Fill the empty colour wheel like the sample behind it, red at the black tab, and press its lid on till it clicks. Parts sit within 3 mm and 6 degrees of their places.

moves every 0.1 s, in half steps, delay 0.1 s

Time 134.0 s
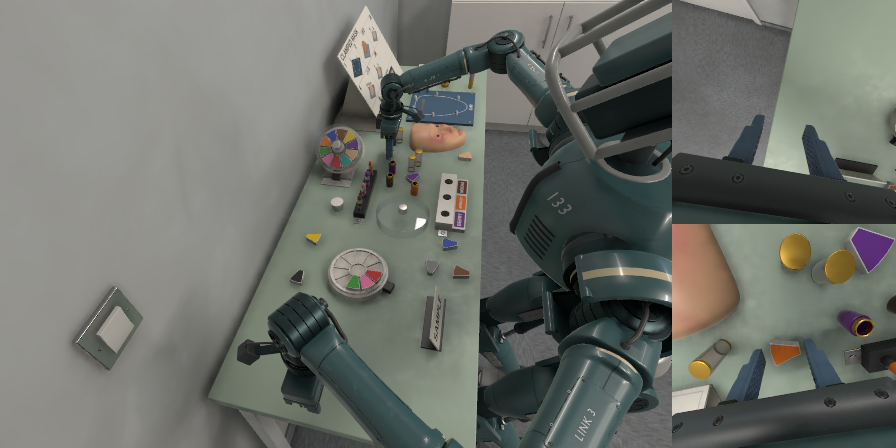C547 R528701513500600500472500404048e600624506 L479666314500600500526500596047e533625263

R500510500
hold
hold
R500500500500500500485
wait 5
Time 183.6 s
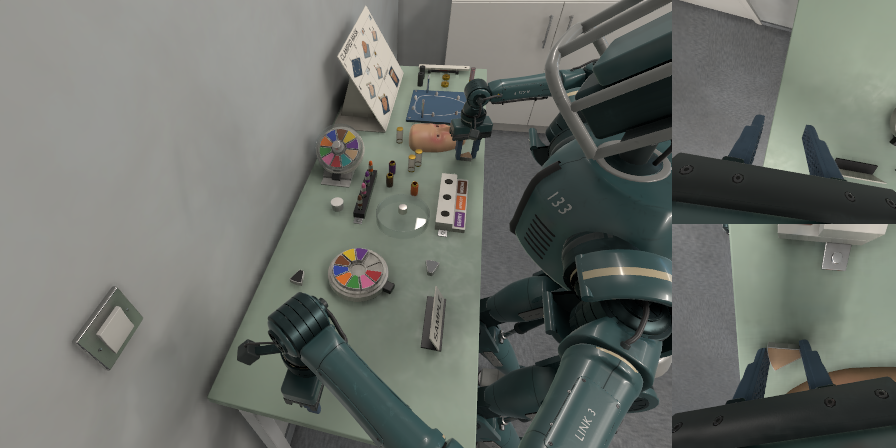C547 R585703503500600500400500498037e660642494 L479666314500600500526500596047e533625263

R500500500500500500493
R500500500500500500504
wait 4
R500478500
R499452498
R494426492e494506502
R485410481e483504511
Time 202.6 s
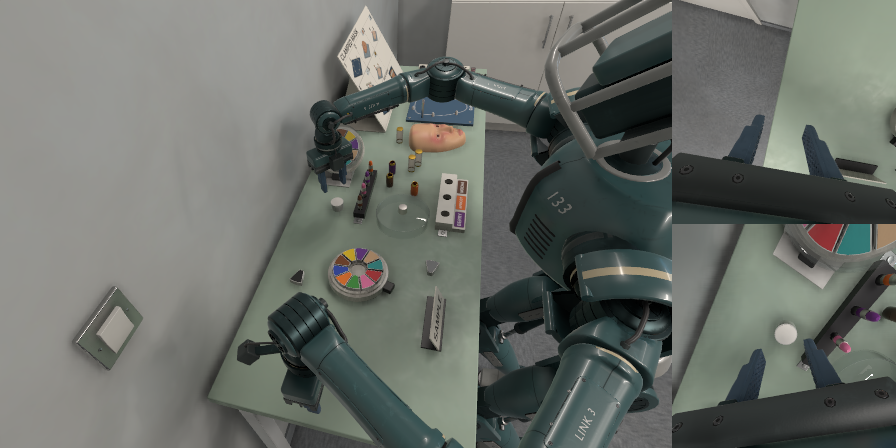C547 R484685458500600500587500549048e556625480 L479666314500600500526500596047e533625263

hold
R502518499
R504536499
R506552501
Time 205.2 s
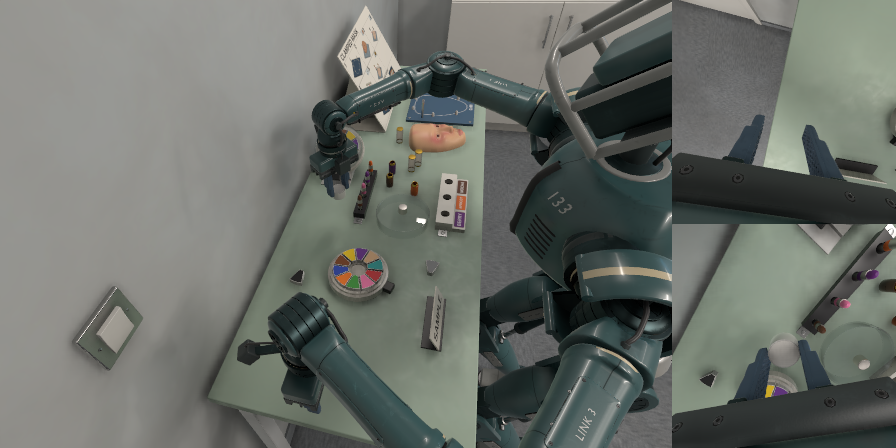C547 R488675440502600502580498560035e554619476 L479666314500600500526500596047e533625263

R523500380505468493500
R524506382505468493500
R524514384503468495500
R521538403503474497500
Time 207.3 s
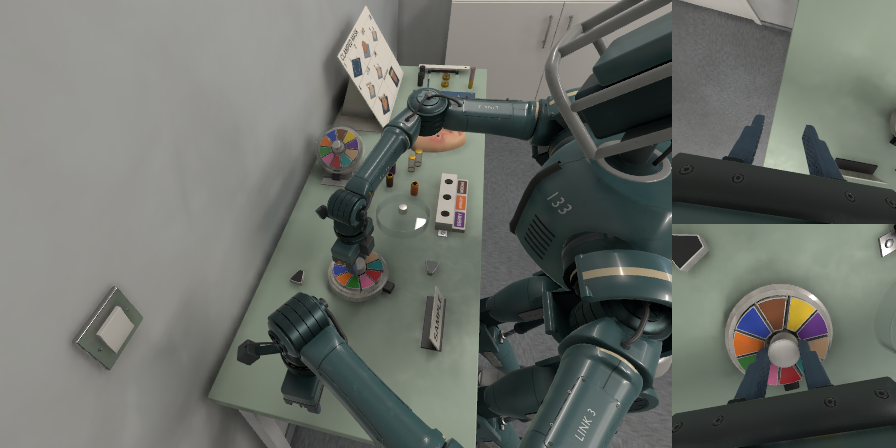C547 R497694397506599510551488585035e540627450 L479666314500600500526500596047e533625263

R497504497496500501500
R499504498491500505500
R501506502488500507500
R503506503486500509500
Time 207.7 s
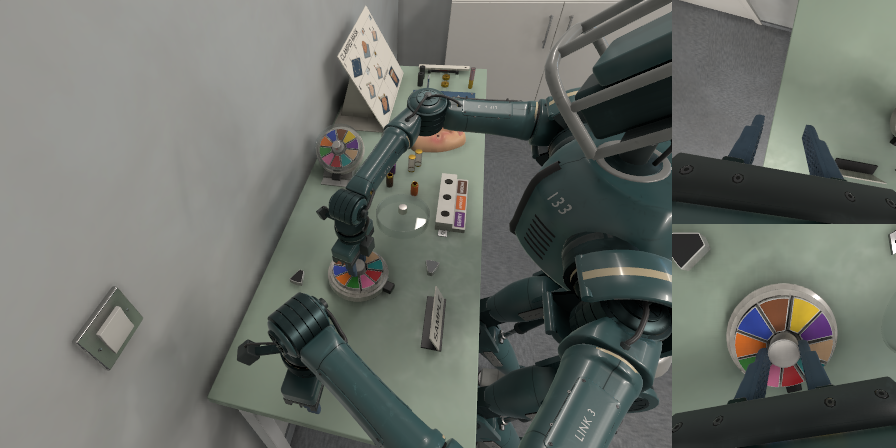C547 R497695397504600506551493586035e541628451 L479666314500600500526500596047e533625263

R501504502489500506500
R501502502494500502500
R502502499
hold
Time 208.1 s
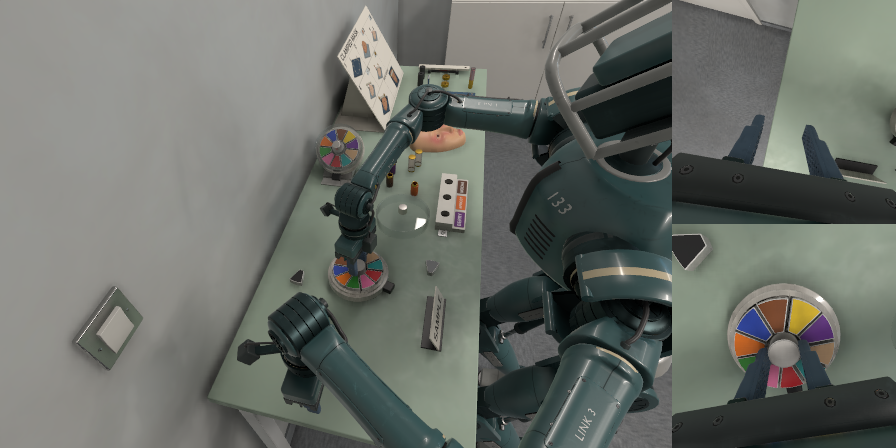C547 R497696397500600499551501586035e543629457 L479666314500600500526500596047e533625263

hold
R500502500500500500513
hold
hold
R500500500
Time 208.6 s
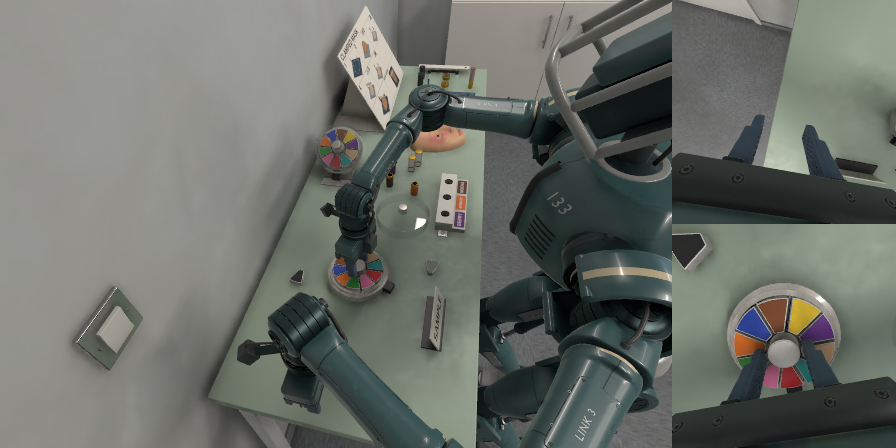C547 R497696397500600499551501586048e543629457 L479666314500600500526500596047e533625263

hold
hold
R500480500500500500492
R503456503
R511436517e510456518
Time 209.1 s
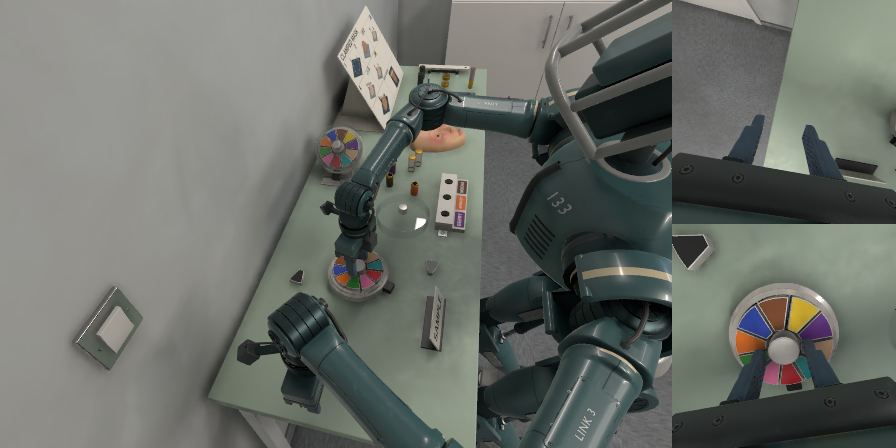C547 R497693397500600499551501586042e543628457 L479666314500600500526500596047e533625263

R524430535e521452538
R541444562499500498500
R559466584
R566486593
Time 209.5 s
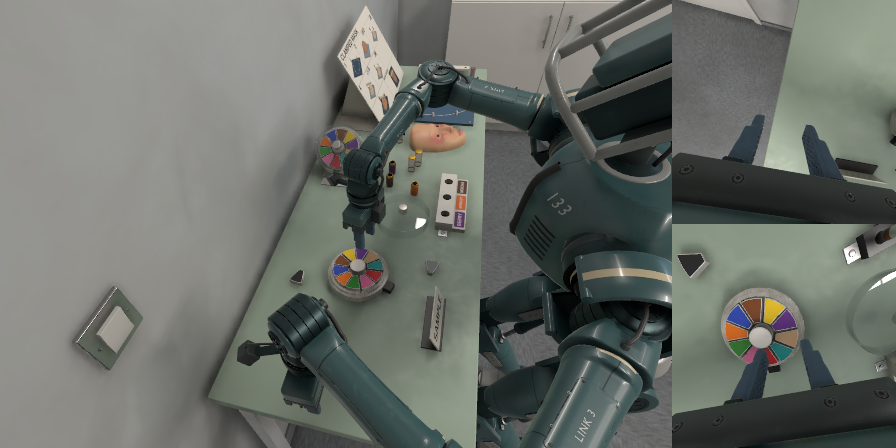C547 R505680408500600499551501586040e548620466 L479666313500600500526500596047e533626263

R568498595502500499500
R567504597
R566506596
R562516588
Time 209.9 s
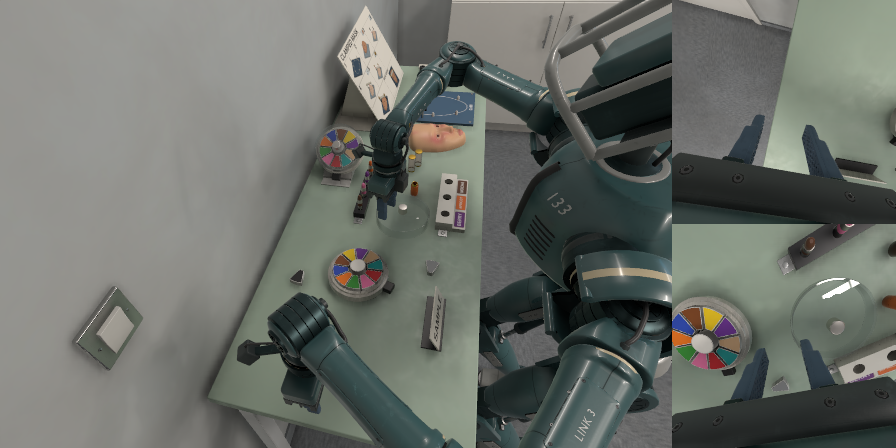C547 R519679429499600500551501586040e563619486 L479666314500600500526500596047e533626263

R555528576
R532540546500500497500e541516528
R512542518e513510510
R504526505
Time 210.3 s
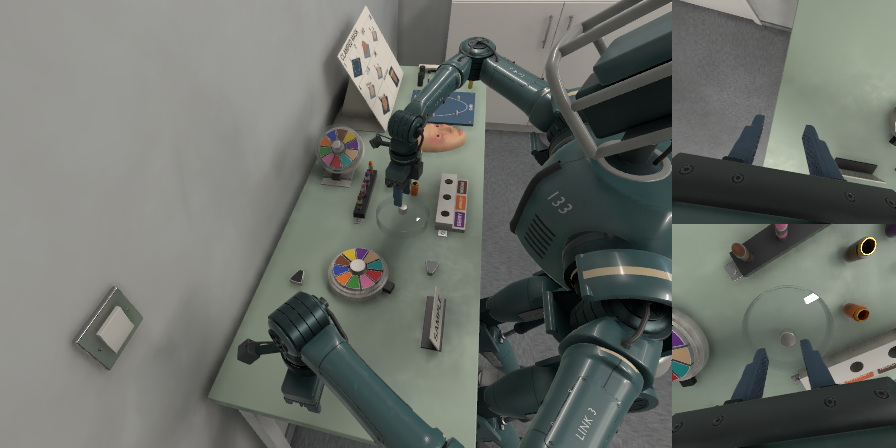C547 R528686442500600499551500586040e578623498 L479666314500600500526500596047e533625263

hold
hold
R501518502
R504536502501500502500
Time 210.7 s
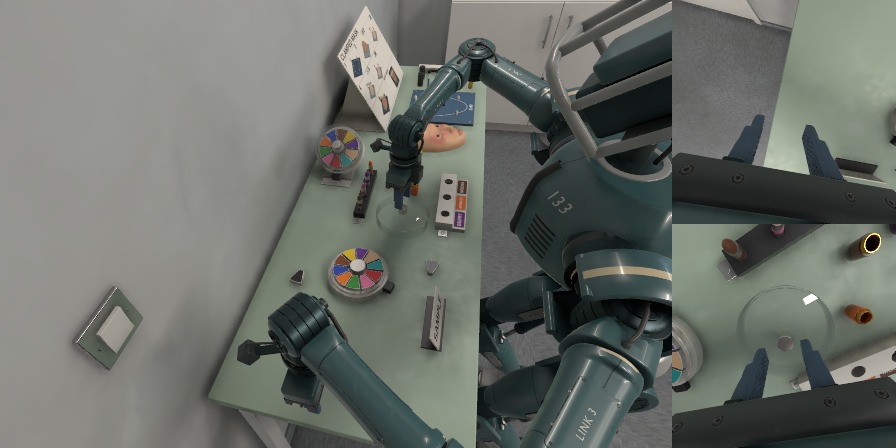C547 R529688443500600500551500586040e579623498 L479666314500600500526500596047e533625263

R504542502
R501536502
R500524500
R500510500
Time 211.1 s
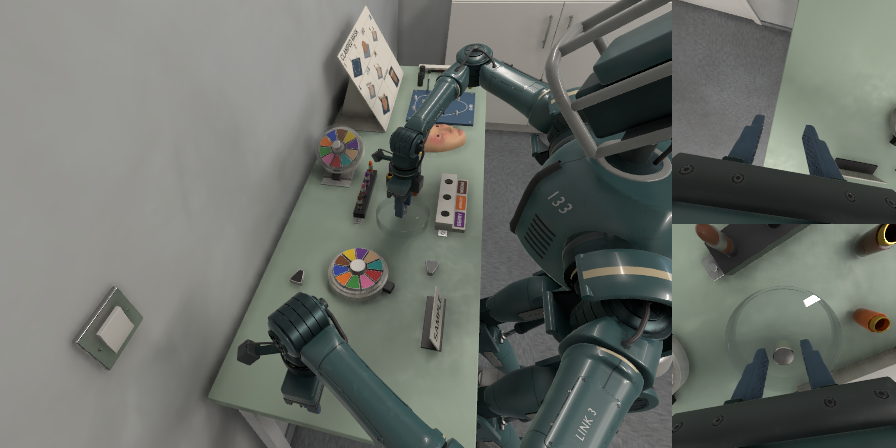C547 R529697443500600500551500586040e578627498 L479666314500600500526500596047e533625263

R500502500
hold
R500500500500500500473
hold
hold
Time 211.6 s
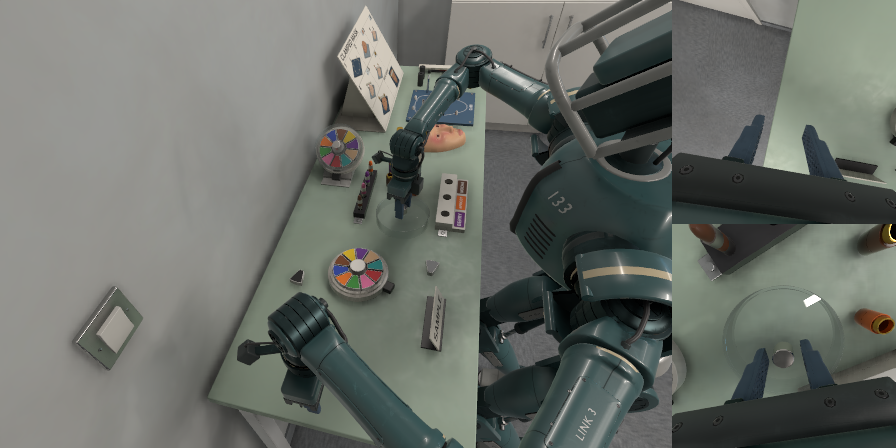C547 R529697443500600500551500586035e578628498 L479666314500600500526500596047e533625263

hold
hold
hold
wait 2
R500478500
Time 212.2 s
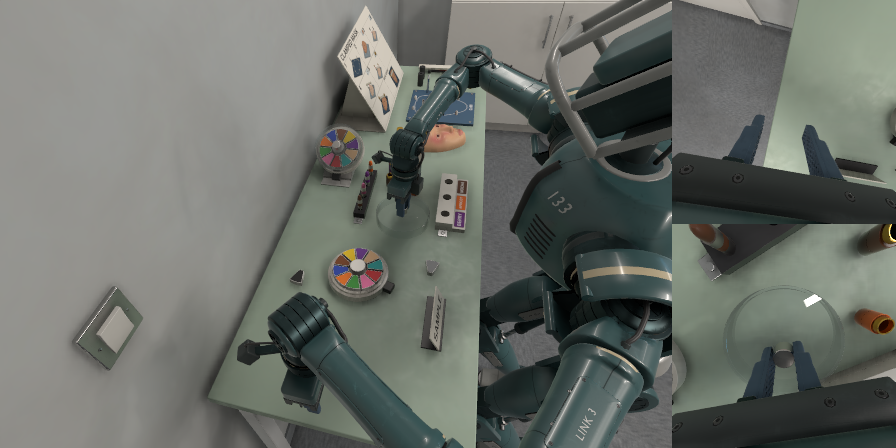C547 R529697443500600500551500586023e578628498 L479666314500600500526500596047e533625263

R499454498
R494428492
R486410483
R472410463502500499500e463456471
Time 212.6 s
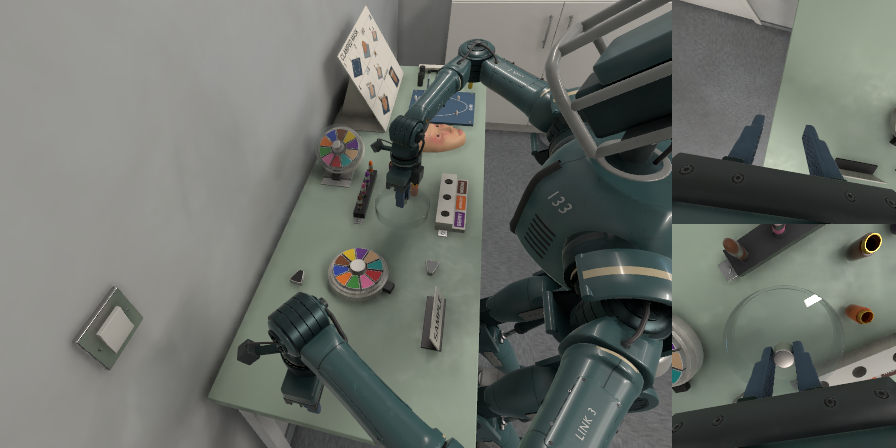C547 R528685442500600500551500586023e578624498 L479666314500600500526500596047e533625263

R458422439503500497500e438452450
R445450421505500496500e420464431
R435476408506500498500e412476415
R432494405506500498500
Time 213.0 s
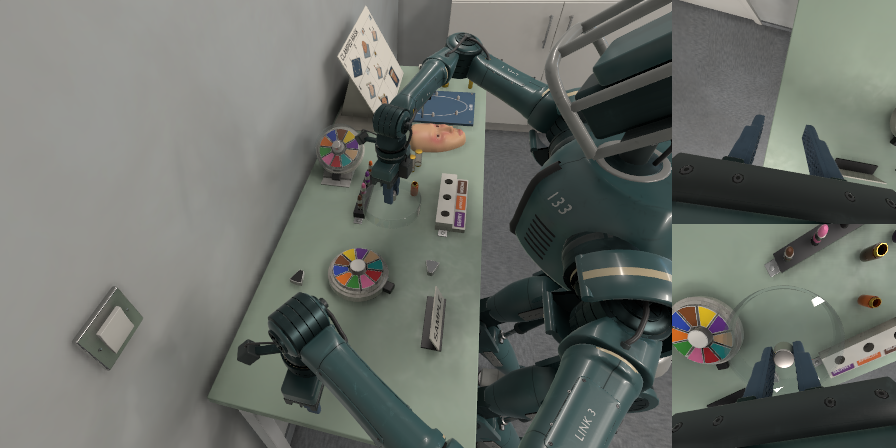C547 R518671427502600503551496586023e566615488 L479666314500600500526500596047e533625263

R434500407504500499500
R432506405504500499500
R434516407506500498500
R444538419
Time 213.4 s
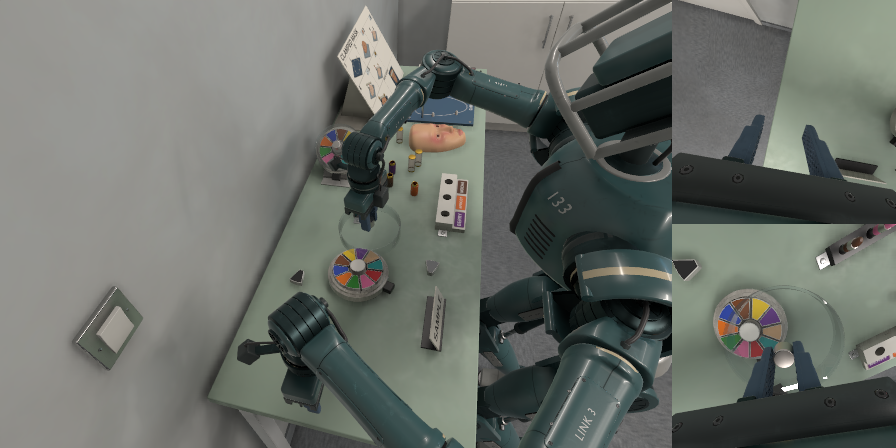C547 R504671406505600507551491586023e549614466 L479666314500600500526500596047e533625263

R459556441503500500500
R476558471
R492550494
R500532503
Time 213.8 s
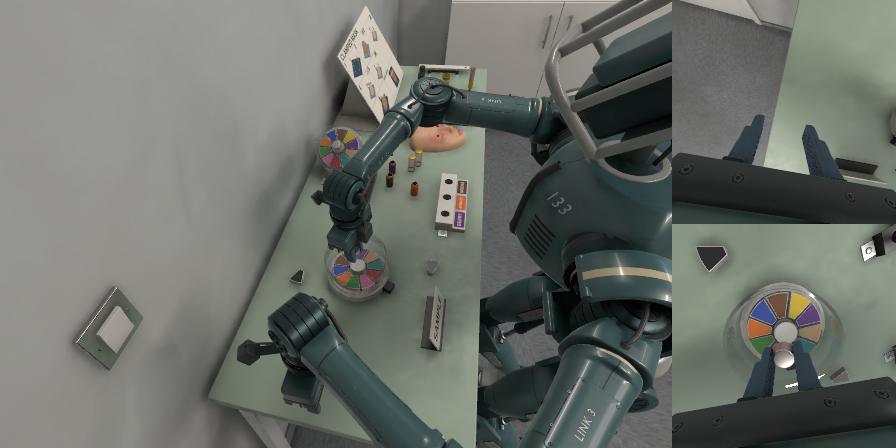C547 R496682395506599509551489585023e541620448 L479666314500600500526500596047e533625263

hold
hold
hold
R500502500
R500506500
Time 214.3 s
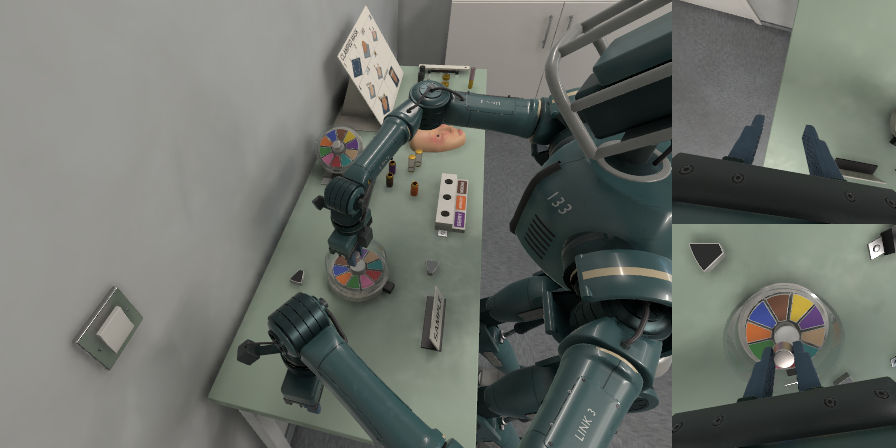C547 R497685395505599509551490585023e541622449 L479666314500600500526500596047e533625263

R501510502501500502500
R501512502
R500512500
R500510500
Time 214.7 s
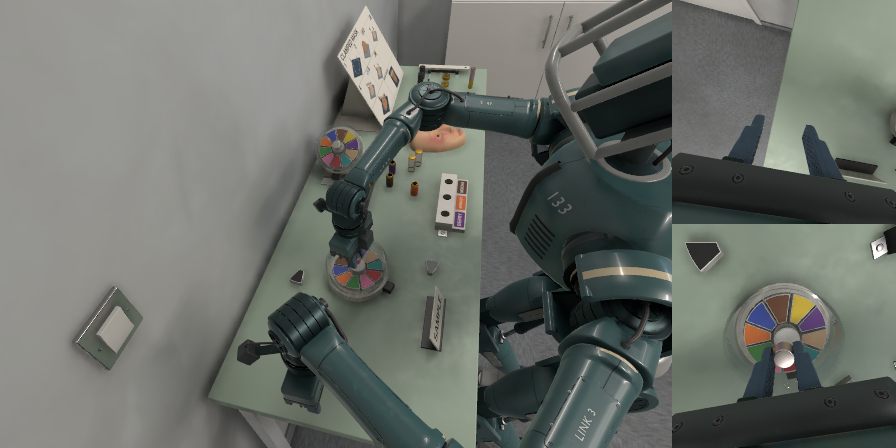C547 R497687395505599509551489585023e541623449 L479666314500600500526500596047e533625263

R500510500
R500510500
R503506503
R504502507
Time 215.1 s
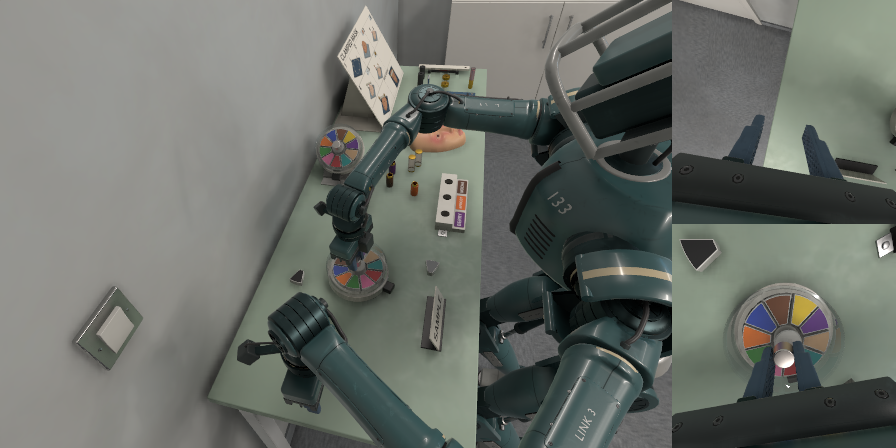C547 R497690395505599509551490585023e540624449 L479666314500600500526500596047e533625263

R504502507496498501500
R504506505491498505500
R503508503489500506500
R503508503489500506500
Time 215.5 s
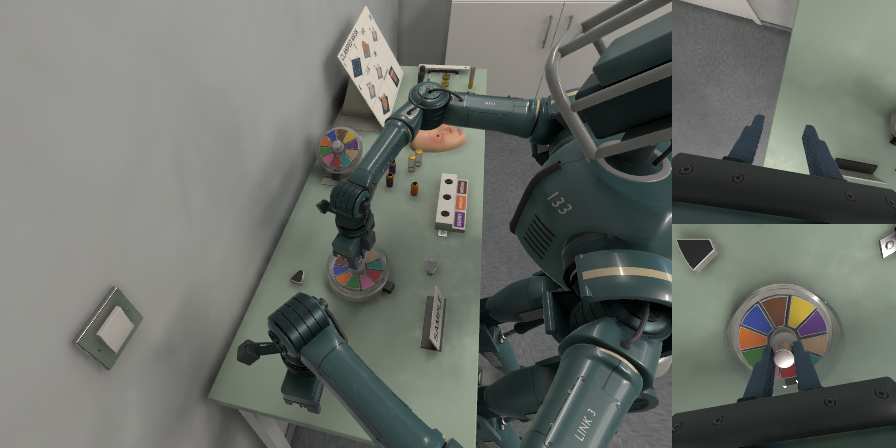C547 R497691397502600505550494586023e541625452 L479666314500600500526500596047e533625263

R501506502493500504500
R500506500
R500506500
hold
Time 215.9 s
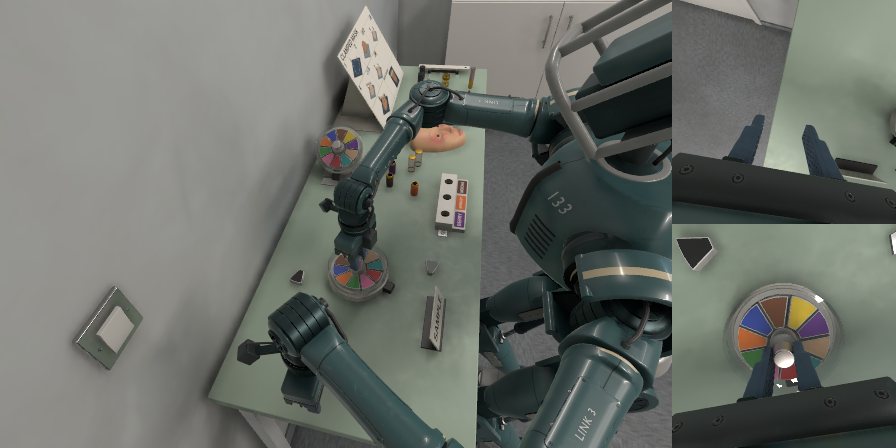C547 R497692397500600501551499586023e543626456 L479666314500600500526500596047e533625263

hold
R502506499
R502510499
R500514500
R500518500500500500500
R502520499
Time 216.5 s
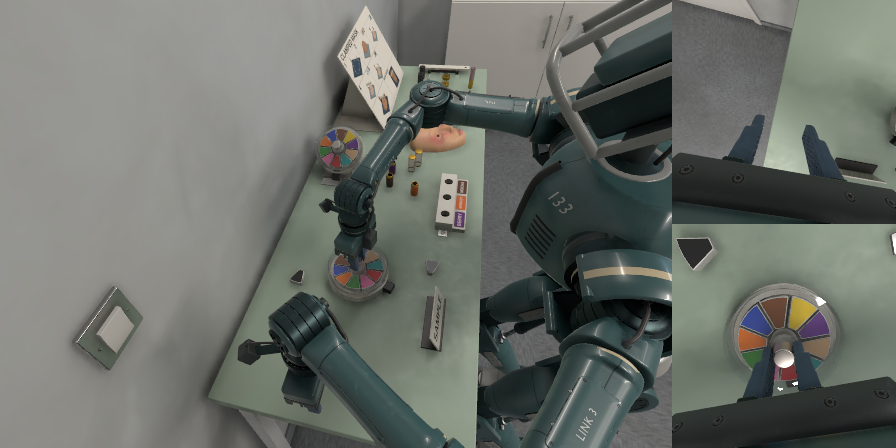C547 R497692397500600501551499586023e542626456 L479666314500600500526500596047e533625263

R503524500
R503528500
R503530500e500510500
Re499510498
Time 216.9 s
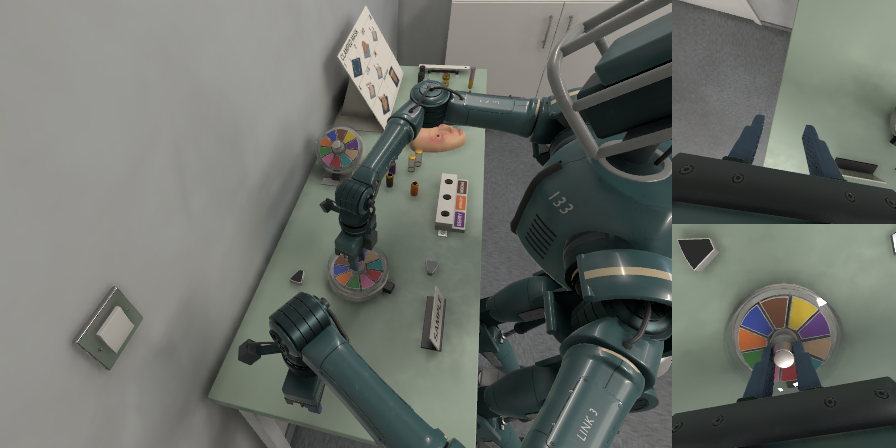C547 R497692397499600501551500586023e543627456 L479666314500600500526500596047e533625263

hold
hold
hold
R503534500
R503538500
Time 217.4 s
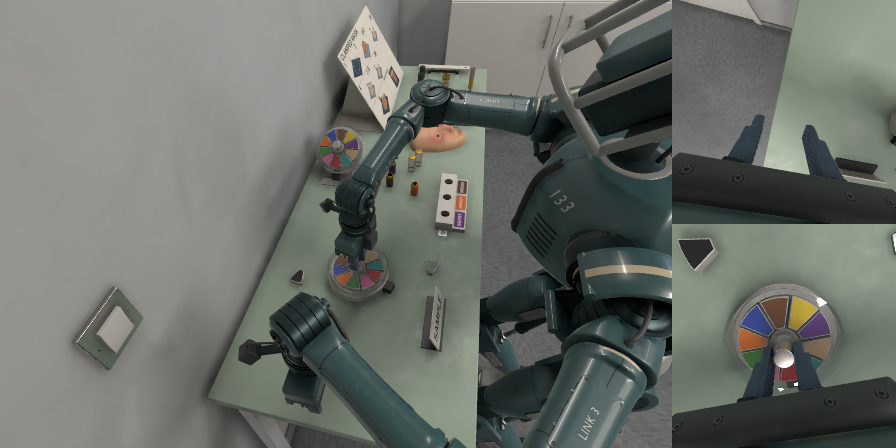C547 R497692397499600501551500586023e542626456 L479666314500600500526500596047e533625263

R503540500
R503542500
R503546500
R503548500
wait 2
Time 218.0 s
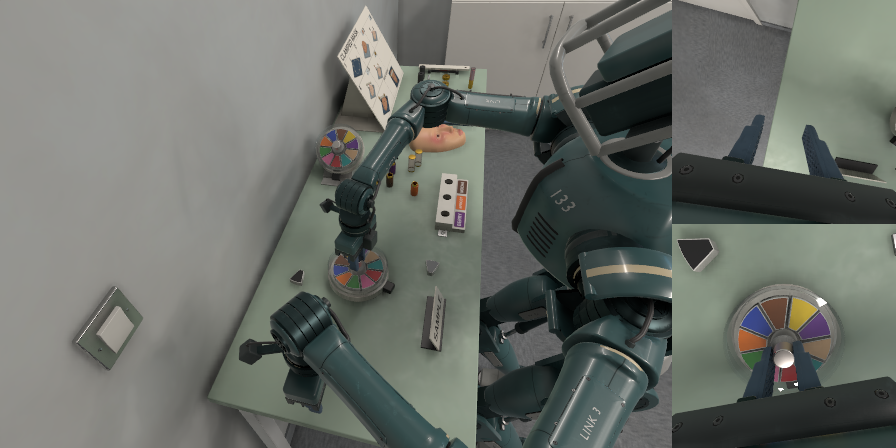C547 R497692397499600500551500586023e542626456 L480666314500600500526500596047e533624263

R503542500
R503536500
R503530500
R503524500
R502516499
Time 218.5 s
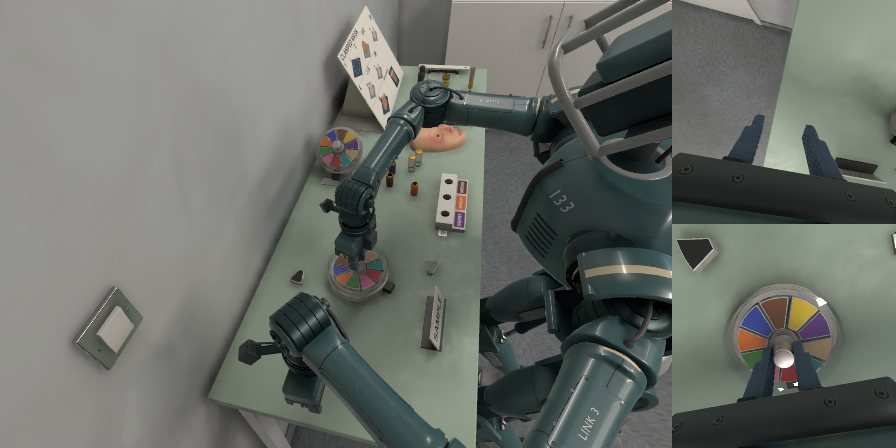C547 R497692397499600500551500586023e542626456 L479666314500600500526500596047e533625263

R502510499
R502504499
R502498499
hold
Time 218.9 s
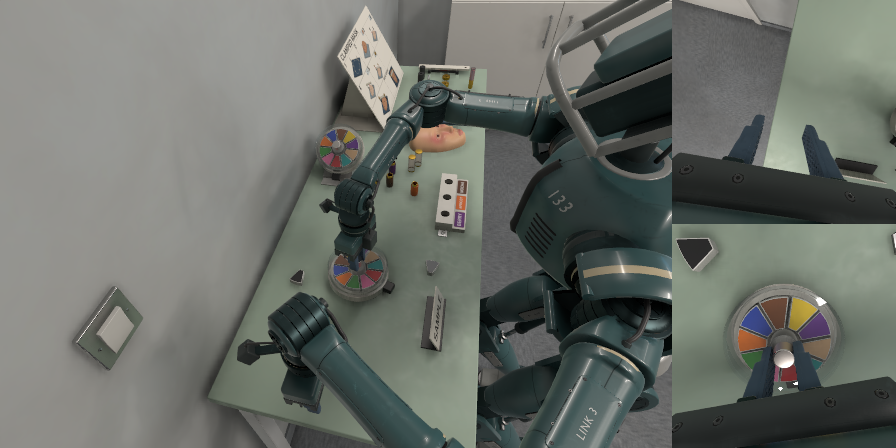C547 R497692397500600500551500586023e543626456 L479666314500600500526500596047e533625263

hold
R502498499500500500517
hold
hold
hold
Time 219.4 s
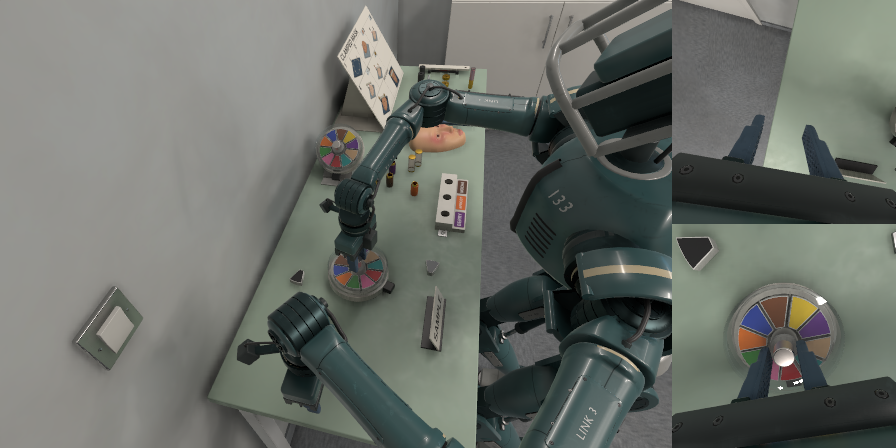C547 R498692397500600500551500586035e543626456 L479666314500600500526500596047e533624263

R500498500
R500480500
R500458500
R500432503
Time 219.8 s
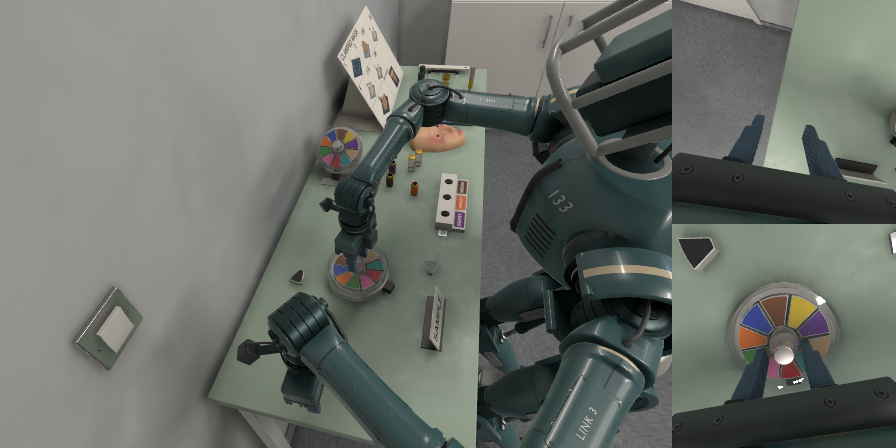C547 R498690397500600500551500586040e543625456 L479666314500600500526500596047e533625263

R500412510
R507402528
R514406548e528448537
R520424574
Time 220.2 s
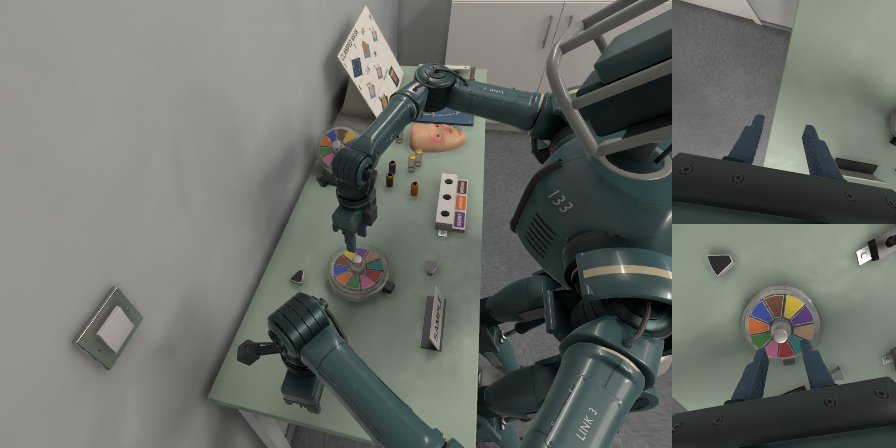C547 R498672400500600501551500586040e545616459 L479666314500600500526500596047e533625263

R525452591
R528474596
R527490592
R521500573
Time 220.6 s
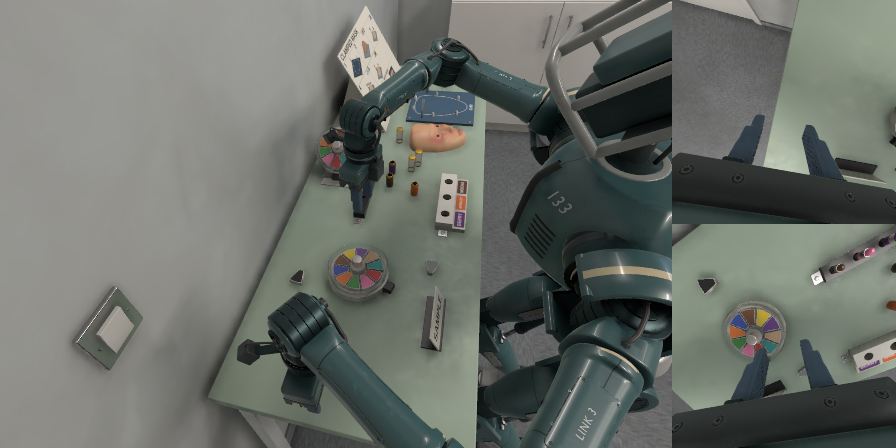C547 R504660419499600500551500586040e555610474 L479666314500600500526500596047e533625263

R515502550
R509502526
R502500509
hold
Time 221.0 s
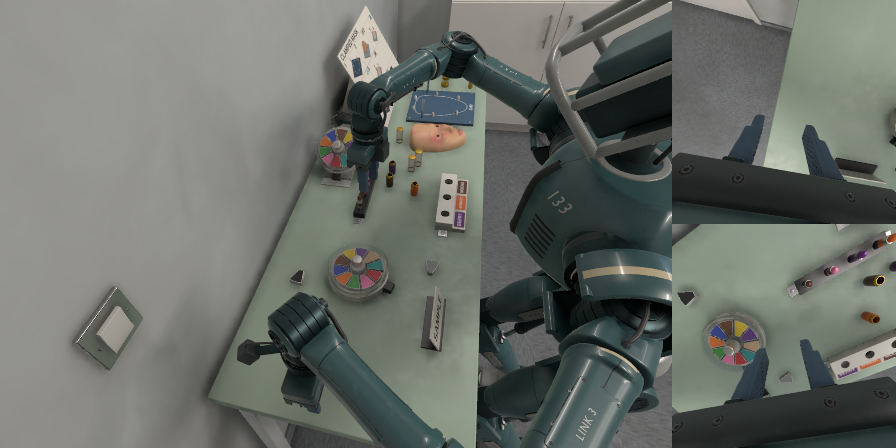C547 R507659431499600500551500586040e561612483 L479666314500600500526500596047e533625263

hold
hold
hold
hold
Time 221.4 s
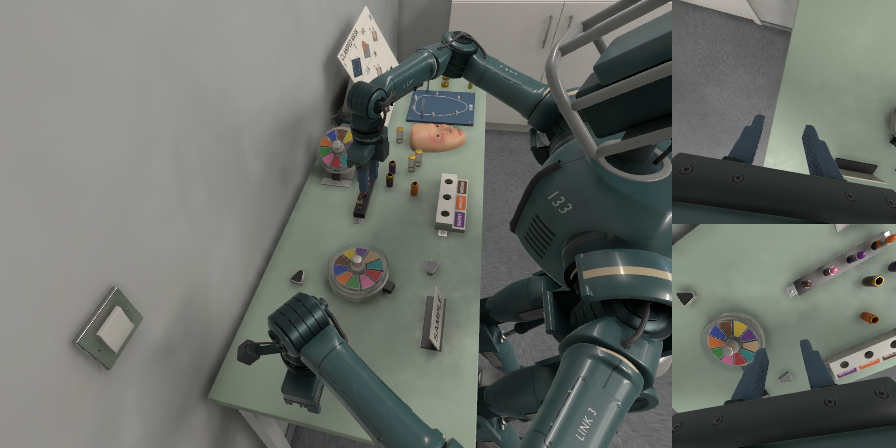C547 R507659431500600501551500586040e561611482 L479666314500600500526500596047e533625263

hold
hold
hold
hold
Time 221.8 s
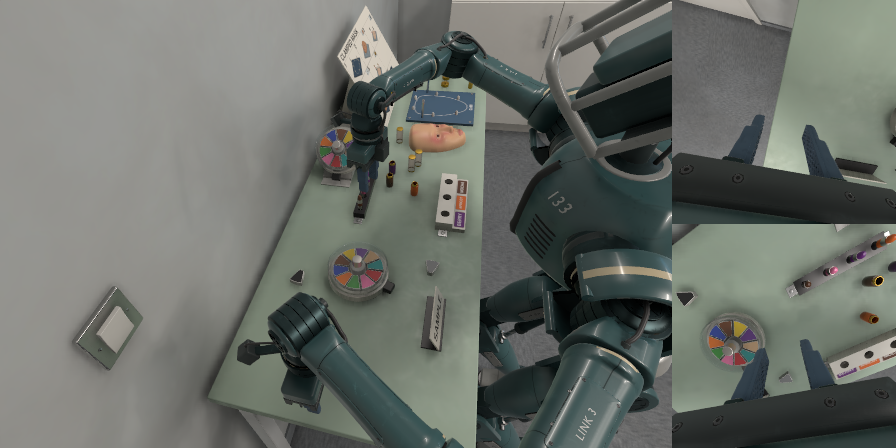C547 R507659431500600501551500586040e561611482 L479666314500600500526500596047e533625263

hold
hold
hold
hold
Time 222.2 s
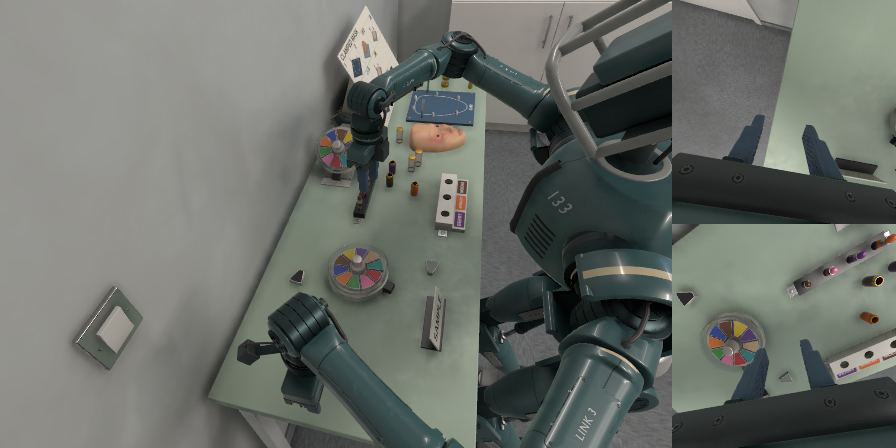C547 R507659431500600501551500586040e561611482 L479666314500600500526500596047e533625263

done
